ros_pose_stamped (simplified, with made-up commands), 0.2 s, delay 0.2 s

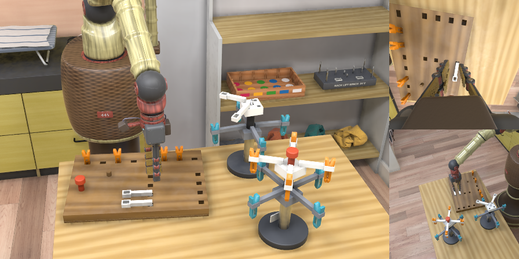R 754 205 142, 0 0 -100, 98 19 0, 27. Camera 1973 252 1059, -84 5 -54, 6 100 0
pose: {position: {x: 0.7543, y: 0.2050, z: 0.1419}, orientation: {x: -0.635, y: -0.773, z: 0.002, w: 0.001}}
gripper: {position: 0.0271}

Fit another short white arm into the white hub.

pose: {position: {x: 0.7720, y: 0.1746, z: 0.0890}, orientation: {x: -0.699, y: -0.715, z: 0.001, w: -0.002}}
gripper: {position: 0.0278}
